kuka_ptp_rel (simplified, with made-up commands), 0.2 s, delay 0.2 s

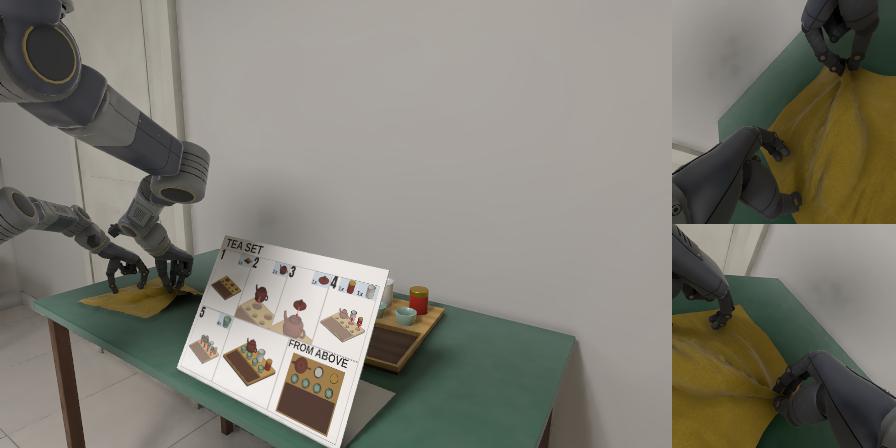R joints -6 57 -99 48 27 -48 80, 561 68 49, 0 0 -100, 99 11 0, 0, tips 16 39 124, 24 52 125, 6 53 124, -10 43 56, -22 42 50. L joints -10 35 55 49 8 -57 -75, 580 257 15, 0 0 -100, -89 47 0, 51, tips 15 -13 124, 24 -79 125, 7 -79 125, -10 -40 66, -21 -39 60. Torso joints 708. Base. Camera -260 -769 470, 89 39 -22, 41 -91 0

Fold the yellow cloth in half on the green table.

R: PTP_REL {A1 -0.02, A2 0.00, A3 0.01, A4 -0.06, A5 0.04, A6 0.05, A7 -0.04}
L: PTP_REL {A1 0.32, A2 0.51, A3 -0.20, A4 -1.01, A5 -0.35, A6 0.58, A7 0.12}
L: GRIP(30.0)
L: SET_thumb({thumb_x -0.2, thumb_y 1.8, thumb_z 0.3})
L: SET_index({index_x -0.4, index_y 1.0, index_z 0.2})
L: SET_middle({middle_x 0.0, middle_y -3.2, middle_z -0.1})
